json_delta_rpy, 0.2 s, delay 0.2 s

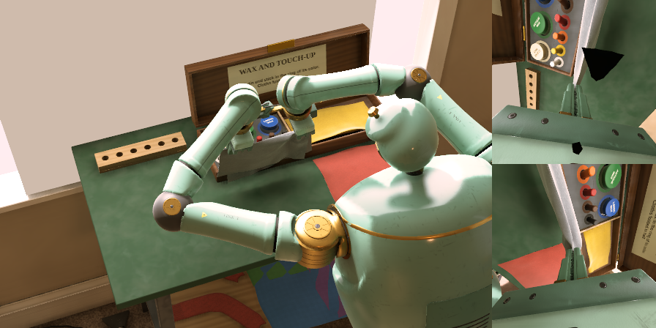R 512 120 961, 31 -21 -93, 95 0 31, 2. L 515 305 961, 31 6 -95, -95 1 -31, 2. Base. Camera -755 707 2272, 66 -23 -72, -34 -94 -2

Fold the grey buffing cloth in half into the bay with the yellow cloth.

{"right": {"position": {"x": 0.0, "y": 6.8, "z": -0.6}, "rotation": {"roll": -0.1, "pitch": 0.1, "yaw": 0.2}, "grip": 0.00}, "left": {"position": {"x": 0.0, "y": 6.8, "z": -0.6}, "rotation": {"roll": 0.0, "pitch": 0.3, "yaw": 0.0}, "grip": 0.00}}
